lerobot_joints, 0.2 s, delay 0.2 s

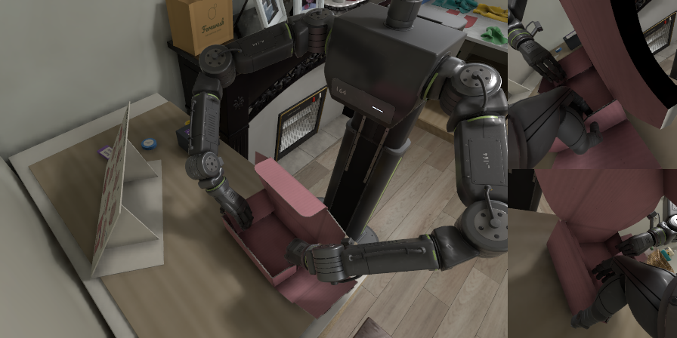R joints 77 31 -110 74 125 -51 -90, 501 -96 63, 7 -2 -100, -39 92 -5, 75, tips 13 -4 104, 18 85 105, 3 82 105, -11 82 103, -24 83 89. L joints 64 41 -93 84 109 -55 -56, 449 124 48, -21 6 -97, -1 100 7, 0, tips 14 -29 90, 17 -41 88, 5 -37 52, -9 -36 47, -18 -35 43. Torso joints 774. Base. Camera 824 305 824, -48 -49 -73, -73 69 2
{"right_j1.pos": 77.5, "right_j2.pos": 30.5, "right_j3.pos": -109.8, "right_j4.pos": 74.2, "right_j5.pos": 125.3, "right_j6.pos": -51.4, "right_j7.pos": -90.0, "right_grip.pos": 93, "right_thumb_x.pos": 13.0, "right_thumb_y.pos": -3.6, "right_thumb_z.pos": 104.3, "right_index_x.pos": 17.7, "right_index_y.pos": 84.9, "right_index_z.pos": 104.7, "right_middle_x.pos": 3.2, "right_middle_y.pos": 82.3, "right_middle_z.pos": 105.3, "right_ring_x.pos": -10.7, "right_ring_y.pos": 82.3, "right_ring_z.pos": 102.6, "right_little_x.pos": -23.8, "right_little_y.pos": 82.5, "right_little_z.pos": 88.7, "left_j1.pos": 63.9, "left_j2.pos": 40.6, "left_j3.pos": -93.3, "left_j4.pos": 83.7, "left_j5.pos": 108.7, "left_j6.pos": -54.8, "left_j7.pos": -56.2, "left_grip.pos": 0, "left_thumb_x.pos": 14.4, "left_thumb_y.pos": -28.6, "left_thumb_z.pos": 89.6, "left_index_x.pos": 16.7, "left_index_y.pos": -40.7, "left_index_z.pos": 88.5, "left_middle_x.pos": 5.2, "left_middle_y.pos": -37.5, "left_middle_z.pos": 52.4, "left_ring_x.pos": -8.6, "left_ring_y.pos": -35.7, "left_ring_z.pos": 46.7, "left_little_x.pos": -18.3, "left_little_y.pos": -35.0, "left_little_z.pos": 42.9, "t1.pos": 773.9, "forward.pos": 0.0, "left.pos": 0.0, "turn_left.pos": 0.0}

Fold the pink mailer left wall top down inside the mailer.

{"right_j1.pos": 76.0, "right_j2.pos": 34.1, "right_j3.pos": -110.2, "right_j4.pos": 77.4, "right_j5.pos": 128.9, "right_j6.pos": -47.0, "right_j7.pos": -74.8, "right_grip.pos": 90, "right_thumb_x.pos": 12.8, "right_thumb_y.pos": -4.1, "right_thumb_z.pos": 104.2, "right_index_x.pos": 17.7, "right_index_y.pos": 81.0, "right_index_z.pos": 105.2, "right_middle_x.pos": 3.3, "right_middle_y.pos": 82.0, "right_middle_z.pos": 105.3, "right_ring_x.pos": -10.6, "right_ring_y.pos": 82.2, "right_ring_z.pos": 102.5, "right_little_x.pos": -23.7, "right_little_y.pos": 82.7, "right_little_z.pos": 88.7, "left_j1.pos": 63.0, "left_j2.pos": 40.3, "left_j3.pos": -93.5, "left_j4.pos": 82.8, "left_j5.pos": 108.8, "left_j6.pos": -54.5, "left_j7.pos": -57.2, "left_grip.pos": 1, "left_thumb_x.pos": 16.8, "left_thumb_y.pos": -47.1, "left_thumb_z.pos": 80.3, "left_index_x.pos": 19.4, "left_index_y.pos": -27.1, "left_index_z.pos": 79.8, "left_middle_x.pos": 5.1, "left_middle_y.pos": -37.5, "left_middle_z.pos": 52.4, "left_ring_x.pos": -9.0, "left_ring_y.pos": -35.1, "left_ring_z.pos": 47.3, "left_little_x.pos": -18.0, "left_little_y.pos": -34.9, "left_little_z.pos": 42.9, "t1.pos": 773.1, "forward.pos": 0.0, "left.pos": 0.0, "turn_left.pos": 0.0}
